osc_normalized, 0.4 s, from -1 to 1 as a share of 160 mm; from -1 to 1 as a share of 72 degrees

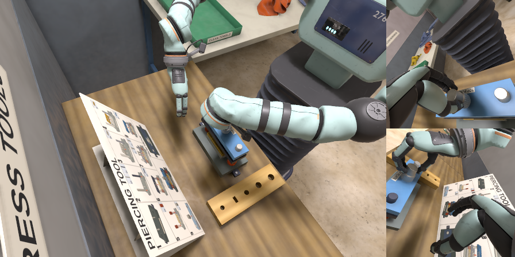R 491 -206 187, 0 0 -100, 59 81 0, 65, tips 13 0 104, 20 78 105, 5 79 105. L 414 -74 162, 0 0 -100, 94 34 0, 19, tips 14 -24 104, 20 -55 105, 5 -56 105. Base. Camera 784 114 741, -40 -35 -85, -75 66 9

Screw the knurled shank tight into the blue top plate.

[-0.001, -0.002, 0.000, 0.000, 0.000, 0.000, -0.61, 0.000, 0.000, 0.000, 0.000, 0.000, 0.000, 0.000, 0.000, 0.000, 0.000, -0.005, -0.004, 0.003, 0.000, 0.341, 0.38, 0.001, 0.061, 0.014, 0.002, -0.044, 0.006, -0.001, -0.042, 0.006, 0.000, 0.000, 0.000]
